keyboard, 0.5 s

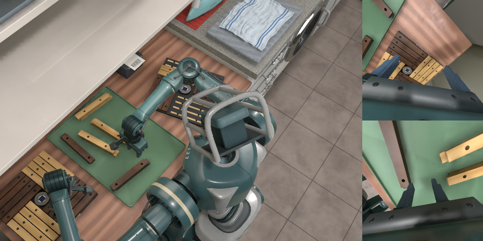R -97 1483 732, 0 100 1, -75 0 66, 43. L -299 1342 453, 0 100 0, -18 0 -98, 110. Base. Camera 2399, 5 86 51, 100 -6 0

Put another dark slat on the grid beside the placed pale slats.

R> a14 f4 s77 e5
